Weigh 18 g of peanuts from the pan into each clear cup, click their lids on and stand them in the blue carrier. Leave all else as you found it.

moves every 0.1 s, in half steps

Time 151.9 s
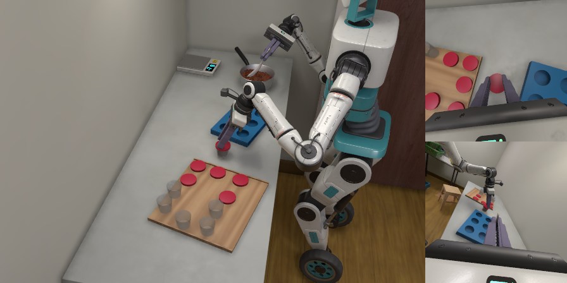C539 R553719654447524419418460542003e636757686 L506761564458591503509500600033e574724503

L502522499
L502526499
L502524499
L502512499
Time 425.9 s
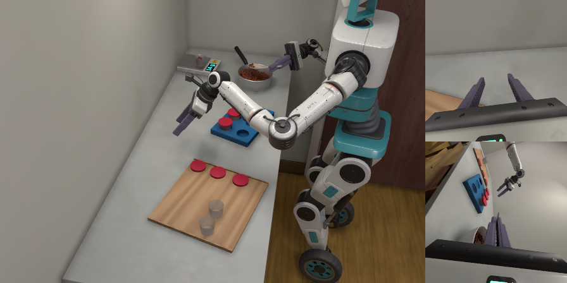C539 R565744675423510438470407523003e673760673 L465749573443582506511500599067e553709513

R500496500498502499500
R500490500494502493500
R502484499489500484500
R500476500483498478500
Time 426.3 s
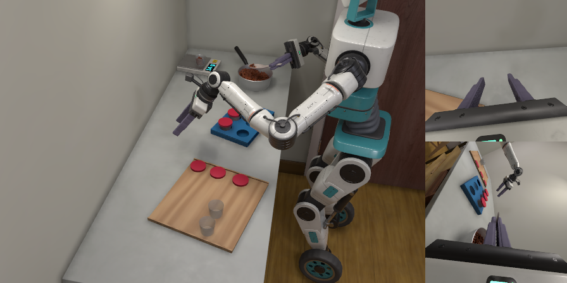C539 R565742675423512438464411527003e673760674 L465749573443582506511500599067e553709513

R496468501477500471500
R495462504473500466500
R492462507472500462500
R486464510470500463500e456494555
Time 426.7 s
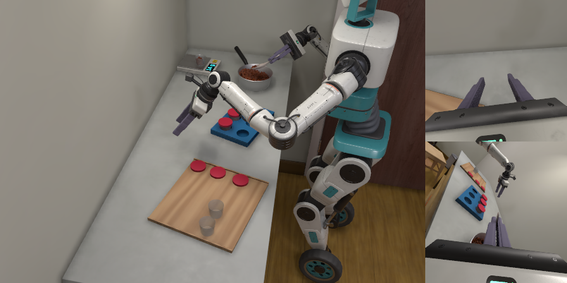C539 R564733677427520434441432544003e668759685 L465749573443582506511500599067e553709513

R482468511468500461500e451492552
R481474514468500461500e451488552
R480482516473500464500e457486546
R482494516476500469500e466486533
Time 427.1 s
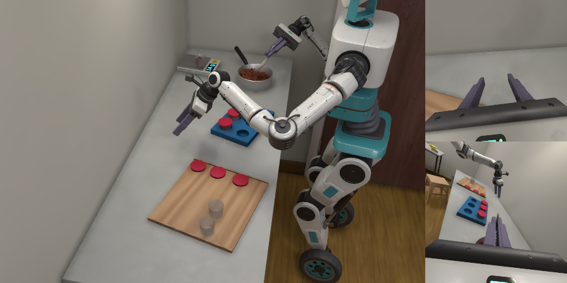C539 R560728679433524430427459555003e657757696 L465749573443582506511500599067e553709513

R488522510486502481500
R493550504494502493500
R496558501
R497550503
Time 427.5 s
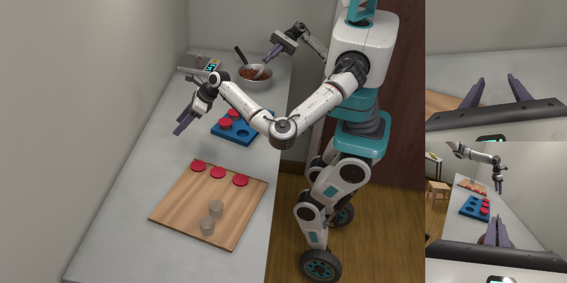C539 R558738681435524428425469558003e658757695 L465749573443582506511500599067e553709513

R493534506506500505500
R490522509509500510500
R486514510512500513500
R484510511513500517500
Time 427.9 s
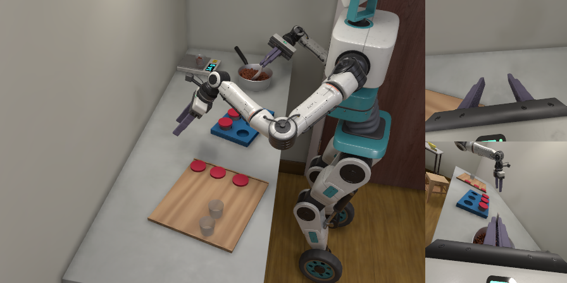C539 R556743683433524430427459556003e659757693 L465749573443582506511500599067e553709513

R483508513513500517500
R481508514513500515500
R481496514507498502500e473494514
R481480514498492486500
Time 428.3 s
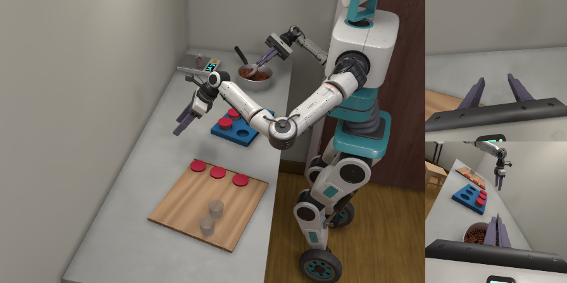C539 R552743686433524430429453552003e656757694 L465749573443582506511500599067e553709513

R486466508500484479500
R494458502506480477500
R508460491513480486500
R521468486517484501500
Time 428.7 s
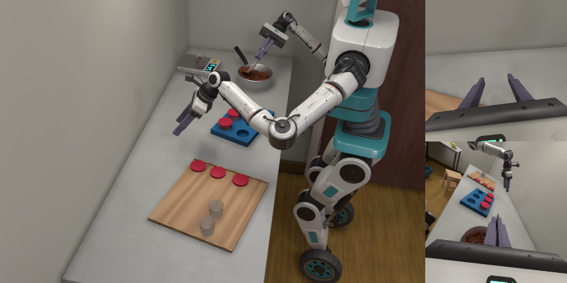C539 R551734685447537423417459538003e645750707 L465749573443582506511500599067e553709513

R531488478517494522500
R541508476516504541500e568540447
R543520475518508553500e588550416
R537526477520510555500e588540403
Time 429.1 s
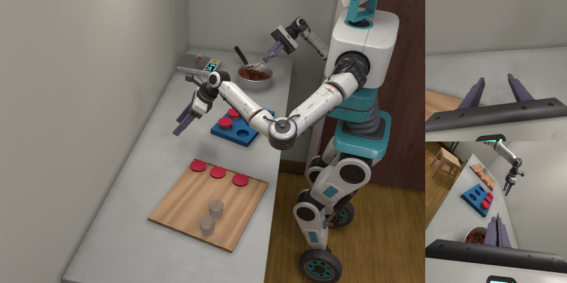C539 R560736680434528430436430532003e657756698 L465749573443582506511500599067e553709513

R529528477519508551500e578526402
R524530481517508545500e562514407
R516526485515506537500e544508423
R509520489513504530500
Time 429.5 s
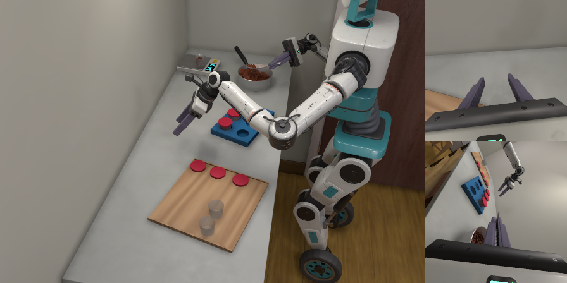C539 R564742676424515436461412526003e671760678 L465749573443582506511500599067e553709513

R504514493508502521500
R503510497505502511500
hold
R500502500501500502500
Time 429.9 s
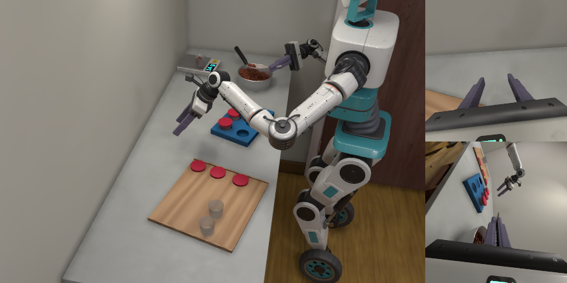C539 R565744676422510438470407523003e674760673 L465749573443582506511500599067e553709513

hold
hold
hold
hold
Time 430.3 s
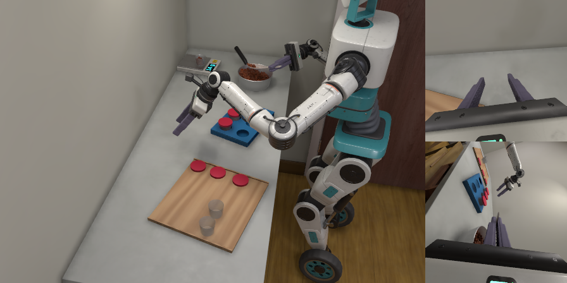C539 R565744676422509438471407523003e674760673 L465749573443582506511500599067e553709513

hold
R500496500499500496500
R502492499498498492500
R502488499496496485500
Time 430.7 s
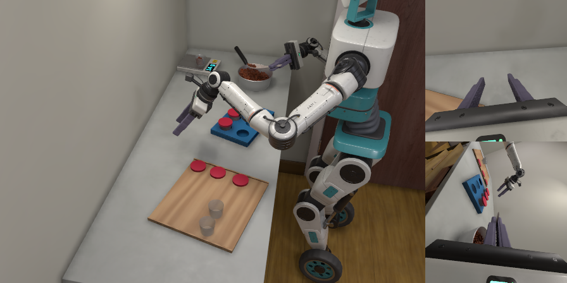C539 R565743675423512437466409524003e673760674 L465749573443582506511500599067e553709513

R501482502491496476500
R499476504487494468500
R497472505484492461500
R492470507483492457500e446486580
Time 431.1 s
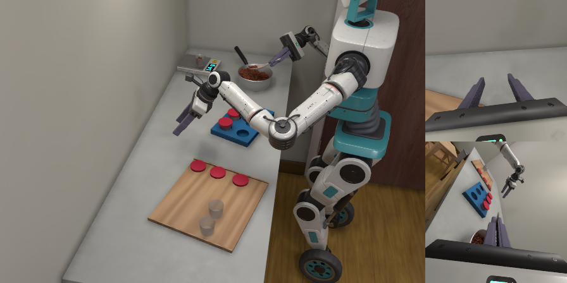C539 R565738676430523433446421529003e668759687 L465749573443582506511500599067e553709513

R486470508482492453500e434478580
R484474509483492455500e433472576
R482480509484492459500e436470567
R483484507486494465500e446472549
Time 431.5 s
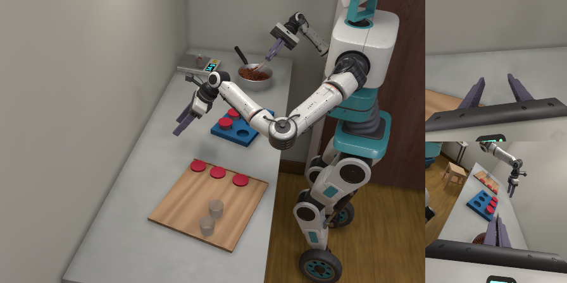C539 R561732678446536424420451534003e654753703 L465749573443582506511500599067e553709513

R485488506490496472500e456476534
R491494505495498483500
R494498502497500490500
R500500500499500498500
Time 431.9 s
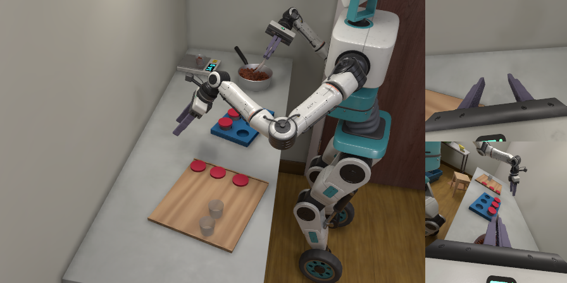C539 R559731679452539422414462534003e647750709 L465749573443582506511500599067e553709513

R504500499502500506500
R508504498504502515500
R511508495509504522500
R514512492511506530500
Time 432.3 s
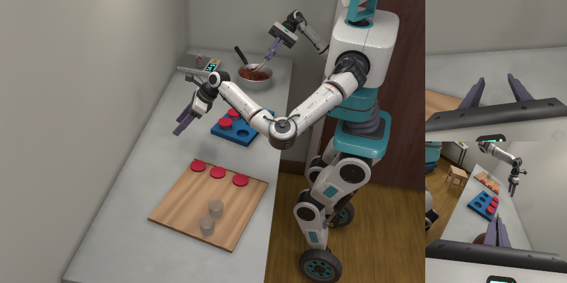C539 R561732678445536425420450534003e652752706 L465749573443582506511500599067e553709513

R518516491513508538500
R516522491514508542500
R514526492515508546500e559528416
R510528493515508544500e549522413
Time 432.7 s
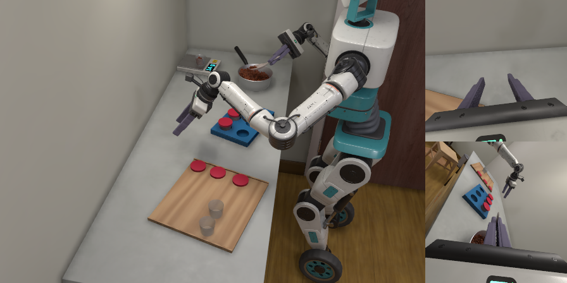C539 R564737677432526431440427532003e666758691 L465749573443582506511500599067e553709513

R507526494516508539500
R503522495513506532500
R499518496510504526500
R498514499507502517500
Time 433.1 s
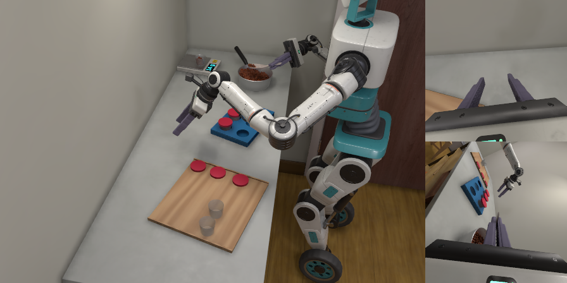C539 R565742675424512437464411526003e673760677 L465749573443582506511500599067e553709513

R500510500505502509500
hold
R499500498501500502500
hold
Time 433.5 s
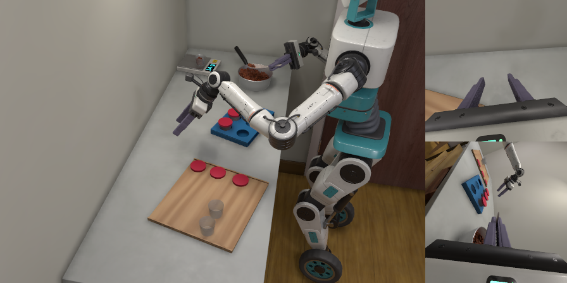C539 R565743675423511437467409525003e673760675 L465749573443582506511500599067e553709513

hold
hold
hold
R501496502499500496500
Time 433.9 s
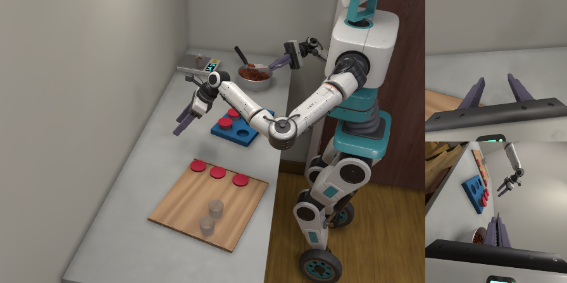C539 R565743675423511437466409525003e673760675 L465749573443582506511500599067e553709513

R501494502497498490500
R501488502495496483500
R501482504493494475500
R500478506492490465500
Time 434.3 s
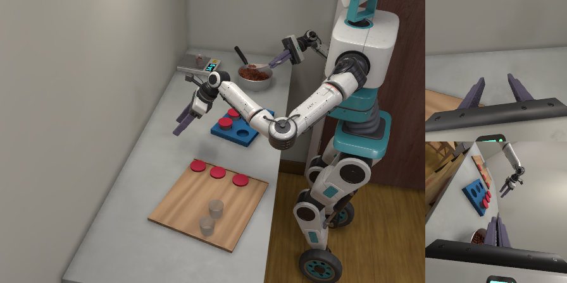C539 R565739676428520434451417527003e671759682 L465749573443582506511500599067e553709513

R496472507490488457500e445484589
R490472509488486453500
R484474509486486452500
R482476509488488451500
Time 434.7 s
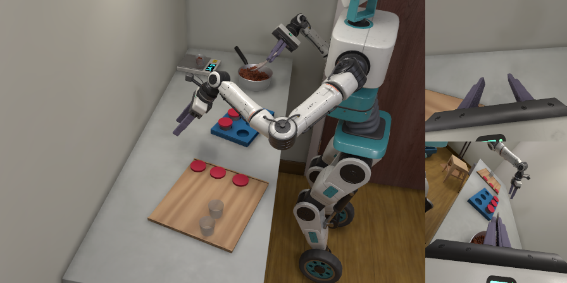C539 R563734678443535425426438527003e657754702 L465749573443582506511500599067e553709513

R480478510488490453500e431450577
R482484509491492461500e448450565
R483490507492494471500e459460543
R488494503494496481500e472472527
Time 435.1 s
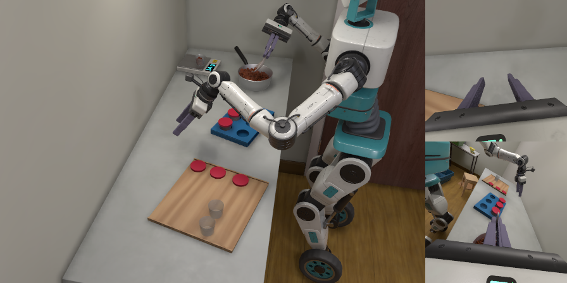C539 R559730680462544419409467524003e644744716 L465749573443582506511500599067e553709513

R492498502497498488500e489480520
R500500500499500498500e506490515
R504502499500502508500e523500506
R510504497503504518500
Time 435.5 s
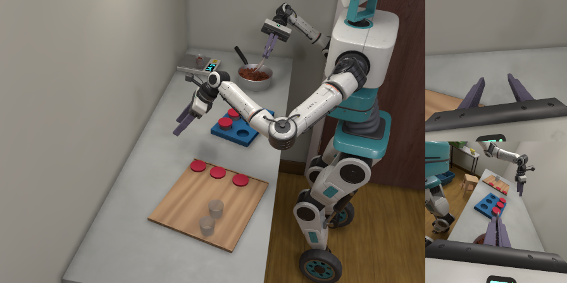C539 R559731680462544419409466525003e645741719 L465749573443582506511500599067e553709513

R513506496505508526500
R517510495508510533500
R519516492510510541500
R518520491509512545500
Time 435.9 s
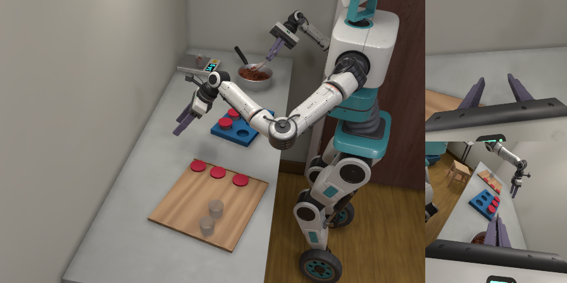C539 R562733678447538424421445528003e659748713 L465749573443582506511500599067e553709513

R514524490510514547500e577544413
R510526491512514547500e566538406
R507526494510512543500e555528409
R503522495508510535500
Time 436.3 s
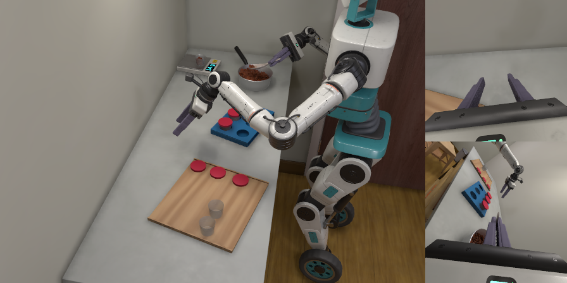C539 R565739677428519434451418530003e674756693 L465749573443582506511500599067e553709513

R501518496508508527500
R499514498506506519500
R499508498503504512500
R499504498
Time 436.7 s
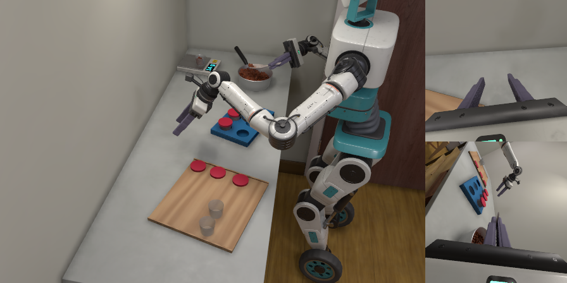C539 R565742676423512437463411528003e678758683 L465749573443582506511500599067e553709513

R500500500501500502500
hold
hold
R488498501500502500500
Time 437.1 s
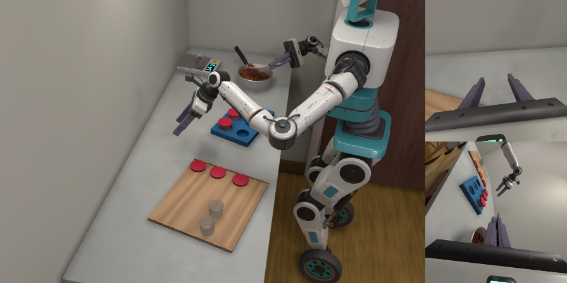C539 R564741676423512438464411528003e678758683 L465749573443582506511500599067e553709513

R474498503500506500500
R452498506500512500500
R431498512500518500500
R411496518502522499500e438512489
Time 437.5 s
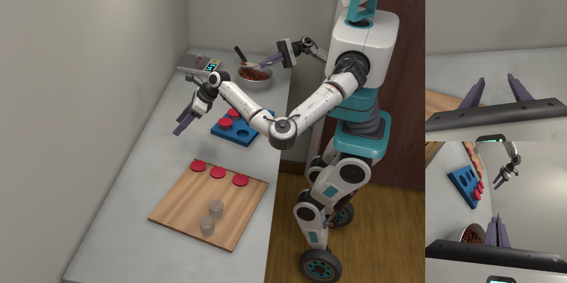C539 R552741678417511445467411532003e672759683 L465749573443582506511500599067e553709513

R398494521502526499500e428512483
R390494524500528500500e424508481
R390494524500528500500e420504477
R391494526502528499500
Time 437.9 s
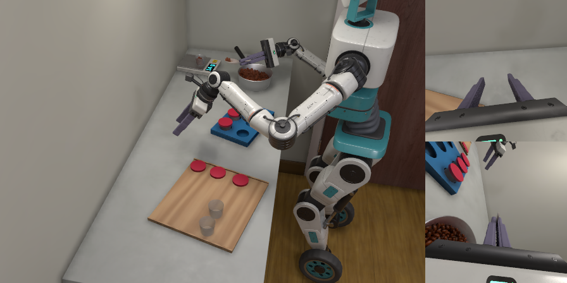C539 R531740682409511460473411537003e655761679 L465749573443582506511500599067e553709513

R389494528502530499500
R388494531502530499500
R386496531502528499500e416482483
R386496531500528500500e418476491
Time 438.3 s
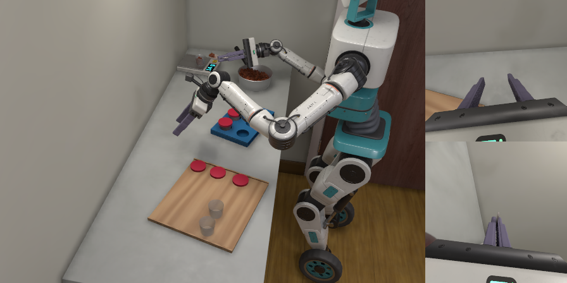C539 R503738689402512482482411541003e636758675 L465749573443582506511500599067e553709513

R393494533498528501500
R414490533488522495500
R439486533477516492500
R466486533463508488500e453472510
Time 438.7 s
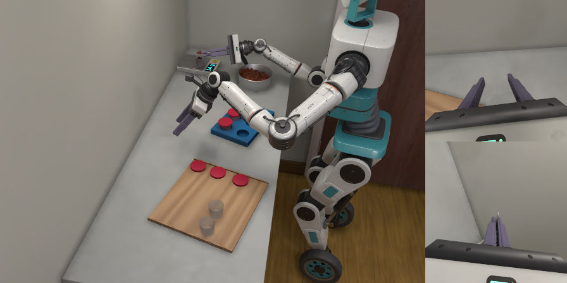C539 R486736696401514494485417554003e619751671 L465749573443582506511500599067e553709513

R485484534454504486500e467476528
R494478535455502488500
R492474531459500489500e470476532
R490472530462500490500e473474543
